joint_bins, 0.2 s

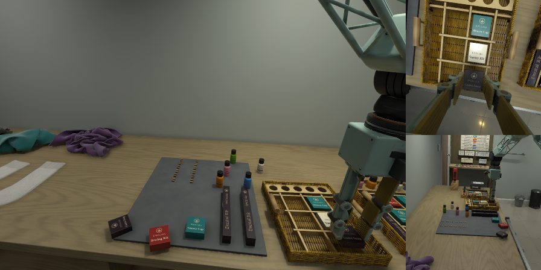R joints 68 53 72 1 56 -72, 386 -882 75, 0 2 -100, 7 -100 -2, 46. Torso joints 59. Base. Camera 7 -571 442, 92 9 -39, 10 -99 2

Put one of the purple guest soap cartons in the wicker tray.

128 129 127 128 127 128 55 128 128 128 128
